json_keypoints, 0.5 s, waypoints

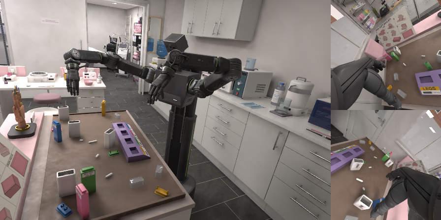R 641 -276 1122, -1 0 -100, 53 85 0, 81, tips 13 -10 103, 18 89 104, 3 90 105, -11 90 102, -24 88 86. L 536 196 1183, 0 0 -100, -100 0 0, 81, tips 13 10 103, 18 -89 104, 3 -90 105, -11 -90 102, -24 -88 86. Base. Camera 1208 702 1452, -78 -52 -35, -59 80 10
{"right": {"points": [641.3, -276.5, 1241.8, 614.1, -318.9, 1121.8, 667.1, -233.4, 1121.8], "thumb": [12.6, -10.4, 103.3], "index": [17.7, 89.0, 104.3], "middle": [3.3, 89.6, 105.3], "ring": [-10.5, 89.9, 102.2], "little": [-23.7, 87.8, 85.8]}, "left": {"points": [537.0, 195.3, 1302.9, 486.1, 195.6, 1183.2, 586.7, 195.7, 1182.7], "thumb": [12.6, 10.4, 103.3], "index": [17.7, -89.0, 104.3], "middle": [3.3, -89.5, 105.2], "ring": [-10.5, -90.1, 102.1], "little": [-23.7, -87.9, 85.7]}, "base": [0.0, 0.0, 0.000]}

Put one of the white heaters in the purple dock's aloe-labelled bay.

{"right": {"points": [636.4, -271.9, 1246.2, 609.8, -314.7, 1126.3, 662.7, -229.2, 1126.2]}, "left": {"points": [531.6, 199.6, 1304.7, 481.1, 199.6, 1184.7, 581.7, 199.6, 1184.6]}, "base": [19.1, -18.5, 0.022]}
